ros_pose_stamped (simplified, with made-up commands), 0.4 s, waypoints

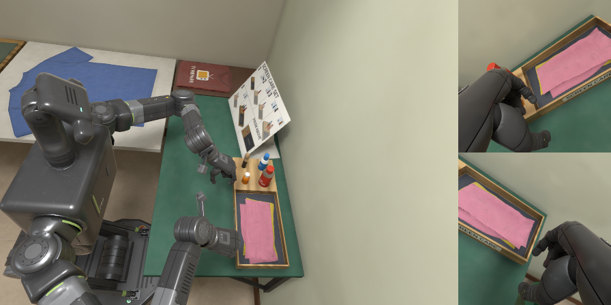R 465 -128 183, 0 10 -100, 100 0 0, 28, tips 15 17 124, 15 77 125, 7 43 74, -10 40 66, -21 40 59. L 466 101 183, 0 -10 -100, -100 1 0, 29, tips 15 -16 124, 15 -77 125, 6 -43 74, -10 -40 66, -22 -39 59. Base. Camera 348 -402 1002, 14 61 -78, 99 -3 15
right_pose: {position: {x: 0.4649, y: -0.1280, z: 0.1829}, orientation: {x: -0.707, y: -0.705, z: -0.035, w: 0.035}}
right_gripper: {position: 0.0280}
right_thumb: {thumb_x: 0.0153, thumb_y: 0.0169, thumb_z: 0.1243}
right_index: {index_x: 0.0151, index_y: 0.0766, index_z: 0.1254}
right_middle: {middle_x: 0.0065, middle_y: 0.0431, middle_z: 0.0740}
right_ring: {ring_x: -0.0102, ring_y: 0.0403, ring_z: 0.0661}
right_little: {little_x: -0.0213, little_y: 0.0396, little_z: 0.0591}
left_pose: {position: {x: 0.4657, y: 0.1014, z: 0.1826}, orientation: {x: 0.704, y: -0.709, z: 0.034, w: 0.034}}
left_gripper: {position: 0.0288}
left_thumb: {thumb_x: 0.0145, thumb_y: -0.0164, thumb_z: 0.1242}
left_index: {index_x: 0.0147, index_y: -0.0770, index_z: 0.1255}
left_middle: {middle_x: 0.0063, middle_y: -0.0434, middle_z: 0.0744}
left_ring: {ring_x: -0.0098, ring_y: -0.0401, ring_z: 0.0661}
left_little: {little_x: -0.0215, little_y: -0.0388, little_z: 0.0593}
base: {forward: 0.0000, left: 0.0000, turn_left: 0.000}

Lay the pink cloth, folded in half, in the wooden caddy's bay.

right_pose: {position: {x: 0.4637, y: -0.1269, z: 0.1830}, orientation: {x: -0.707, y: -0.706, z: -0.035, w: 0.035}}
right_gripper: {position: 0.0278}
right_thumb: {thumb_x: 0.0153, thumb_y: 0.0161, thumb_z: 0.1243}
right_index: {index_x: 0.0154, index_y: 0.0764, index_z: 0.1255}
right_middle: {middle_x: 0.0065, middle_y: 0.0433, middle_z: 0.0733}
right_ring: {ring_x: -0.0103, ring_y: 0.0407, ring_z: 0.0660}
right_little: {little_x: -0.0209, little_y: 0.0396, little_z: 0.0592}
left_pose: {position: {x: 0.4658, y: 0.1017, z: 0.1823}, orientation: {x: 0.704, y: -0.709, z: 0.033, w: 0.035}}
left_gripper: {position: 0.0290}
left_thumb: {thumb_x: 0.0145, thumb_y: -0.0165, thumb_z: 0.1242}
left_index: {index_x: 0.0146, index_y: -0.0774, index_z: 0.1256}
left_middle: {middle_x: 0.0063, middle_y: -0.0435, middle_z: 0.0745}
left_ring: {ring_x: -0.0099, ring_y: -0.0403, ring_z: 0.0655}
left_little: {little_x: -0.0213, little_y: -0.0387, little_z: 0.0593}
